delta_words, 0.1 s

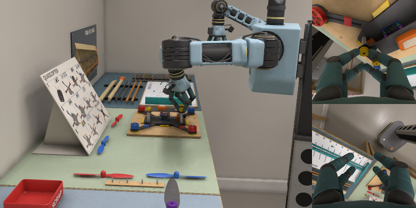R 299 255 1960, 0 100 0, 45 0 -89, 42, tips 19 -29 131, 19 29 131, -19 29 131, -19 -29 131. L 121 420 1570, 24 94 26, -75 1 66, 16, tips 18 16 130, 19 -16 131, -19 -6 127, -19 6 127. Base. Camera 509, 1 26 97, 100 -2 0

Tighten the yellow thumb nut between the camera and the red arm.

R right 0t500499501i500500500m500500500r500500500 L right 5 up 1 near 8 cw 38 close 15t500489496i500520491m500507496r500493496
